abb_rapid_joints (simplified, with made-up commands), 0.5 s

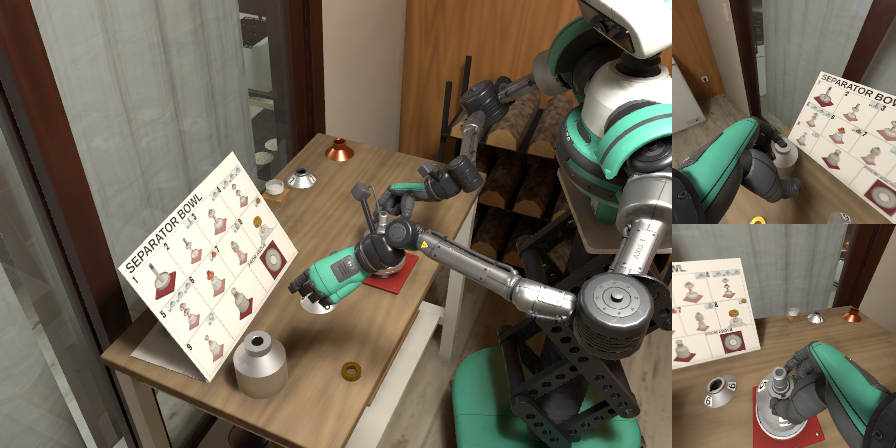R joints 47 30 -78 116 -1 -96 141, 461 -29 934, 48 37 -80, 61 -80 0, 23, tips 14 20 124, 15 72 125, 6 44 66, -10 42 59, -22 41 53. L joints 59 64 -63 105 36 -52 107, 600 264 1035, 42 -47 -77, -75 -67 0, 34, tips 15 -13 124, 15 -80 125, 6 -43 74, -10 -40 66, -22 -39 59. Torso joints 336. Base. Camera 493 1097 1846, 5 -78 -63, -100 -6 -2
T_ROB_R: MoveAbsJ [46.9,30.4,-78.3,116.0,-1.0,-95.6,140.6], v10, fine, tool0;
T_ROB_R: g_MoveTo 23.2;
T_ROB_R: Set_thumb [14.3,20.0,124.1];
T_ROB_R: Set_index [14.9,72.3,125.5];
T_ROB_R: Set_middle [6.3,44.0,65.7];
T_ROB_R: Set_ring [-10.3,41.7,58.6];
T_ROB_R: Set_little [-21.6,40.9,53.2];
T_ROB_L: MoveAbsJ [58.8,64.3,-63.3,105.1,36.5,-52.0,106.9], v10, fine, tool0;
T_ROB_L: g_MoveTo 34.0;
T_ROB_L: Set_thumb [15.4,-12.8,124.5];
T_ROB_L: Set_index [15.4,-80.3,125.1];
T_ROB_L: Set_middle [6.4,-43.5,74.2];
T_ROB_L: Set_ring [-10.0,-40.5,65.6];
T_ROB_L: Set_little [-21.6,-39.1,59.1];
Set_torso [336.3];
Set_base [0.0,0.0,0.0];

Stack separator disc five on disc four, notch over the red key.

T_ROB_R: MoveAbsJ [45.2,30.1,-79.2,113.5,-3.1,-93.1,141.7], v50, fine, tool0;
T_ROB_R: g_MoveTo 8.3;
T_ROB_R: Set_thumb [14.7,25.5,123.2];
T_ROB_R: Set_index [15.4,67.0,124.6];
T_ROB_R: Set_middle [6.3,44.5,65.0];
T_ROB_R: Set_ring [-10.4,41.7,58.5];
T_ROB_R: Set_little [-21.2,40.9,53.3];
T_ROB_L: g_MoveTo 34.2;
T_ROB_L: Set_thumb [15.6,-12.3,124.5];
T_ROB_L: Set_index [15.4,-80.7,125.1];
T_ROB_L: Set_middle [6.4,-43.5,74.3];
T_ROB_L: Set_ring [-10.0,-40.4,65.2];
T_ROB_L: Set_little [-21.1,-38.4,58.4];
Set_base [0.0,0.1,0.0];
